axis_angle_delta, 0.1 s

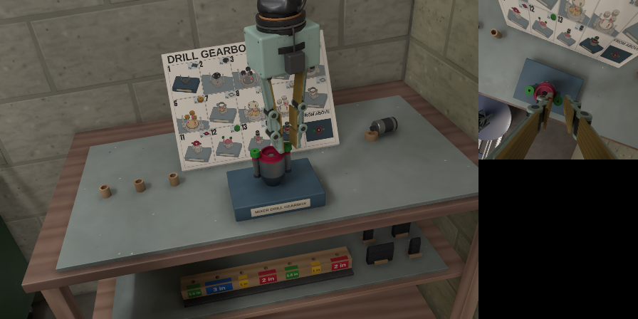R 584 -525 160, 0 0 -100, 22 -98 0, 27. Camera -162 -364 637, 82 -6 -56, -15 -98 -11

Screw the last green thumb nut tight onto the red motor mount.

position: 0.0 0.1 0.0; rotation: 0.00 0.00 1.00 20.0
